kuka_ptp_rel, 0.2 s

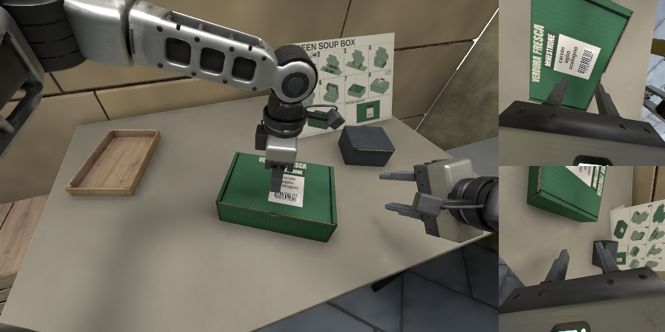R joints 108 76 -125 137 44 -40 -38, 419 -206 146, 62 34 -71, 62 34 71, 50. L joints 106 15 -109 96 104 -74 -11, 419 16 146, 0 0 -100, -100 -4 0, 51. Torso joints 422. Base. Head 11 46. Camera 119 15 476, 68 13 -72, 19 -98 0

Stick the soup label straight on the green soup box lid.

R: PTP_REL {A1 -0.04, A2 0.12, A3 -0.05, A4 -0.01, A5 -0.06, A6 0.11, A7 -0.07}
L: PTP_REL {A1 2.27, A2 7.54, A3 -1.25, A4 5.42, A5 -0.21, A6 -0.20, A7 0.77}
